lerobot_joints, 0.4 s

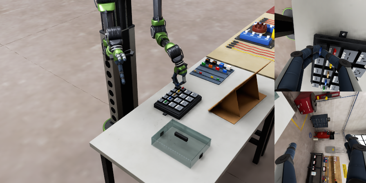R joints 31 -1 141 0 -100 -1, 503 -469 1258, 85 -49 -17, 15 -8 99, 126, tips 0 -75 146, 12 74 147, -12 74 147. L joints -29 -2 99 -20 -70 -141, 446 45 900, -11 -2 -99, 99 13 -11, 0, tips 0 9 144, 12 -8 146, -12 -8 146. Torso joints 763. Base. Camera 1425 -1189 1966, -61 54 -58, 68 73 -4
{"right_j1.pos": 30.7, "right_j2.pos": -1.0, "right_j3.pos": 140.9, "right_j4.pos": 0.4, "right_j5.pos": -99.7, "right_j6.pos": -0.5, "right_grip.pos": 100, "right_thumb_x.pos": 0.0, "right_thumb_y.pos": -74.9, "right_thumb_z.pos": 145.6, "right_index_x.pos": 11.5, "right_index_y.pos": 73.7, "right_index_z.pos": 146.7, "right_middle_x.pos": -11.5, "right_middle_y.pos": 73.7, "right_middle_z.pos": 146.7, "left_j1.pos": -29.4, "left_j2.pos": -2.3, "left_j3.pos": 98.9, "left_j4.pos": -20.4, "left_j5.pos": -69.6, "left_j6.pos": -140.7, "left_grip.pos": 0, "left_thumb_x.pos": 0.0, "left_thumb_y.pos": 8.6, "left_thumb_z.pos": 144.5, "left_index_x.pos": 11.5, "left_index_y.pos": -8.1, "left_index_z.pos": 146.3, "left_middle_x.pos": -11.5, "left_middle_y.pos": -8.1, "left_middle_z.pos": 146.3, "t1.pos": 762.7, "forward.pos": 0.0, "left.pos": 0.0, "turn_left.pos": 0.0}

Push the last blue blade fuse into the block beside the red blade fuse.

{"right_j1.pos": 30.6, "right_j2.pos": -0.9, "right_j3.pos": 140.9, "right_j4.pos": 0.3, "right_j5.pos": -99.7, "right_j6.pos": -0.5, "right_grip.pos": 100, "right_thumb_x.pos": 0.0, "right_thumb_y.pos": -74.8, "right_thumb_z.pos": 145.6, "right_index_x.pos": 11.5, "right_index_y.pos": 73.6, "right_index_z.pos": 146.8, "right_middle_x.pos": -11.5, "right_middle_y.pos": 73.6, "right_middle_z.pos": 146.8, "left_j1.pos": -29.3, "left_j2.pos": -2.3, "left_j3.pos": 97.3, "left_j4.pos": -20.7, "left_j5.pos": -68.2, "left_j6.pos": -139.9, "left_grip.pos": 0, "left_thumb_x.pos": 0.0, "left_thumb_y.pos": -3.2, "left_thumb_z.pos": 138.7, "left_index_x.pos": 11.5, "left_index_y.pos": 1.4, "left_index_z.pos": 142.0, "left_middle_x.pos": -11.5, "left_middle_y.pos": 1.5, "left_middle_z.pos": 141.9, "t1.pos": 762.6, "forward.pos": 0.0, "left.pos": 0.0, "turn_left.pos": 0.0}
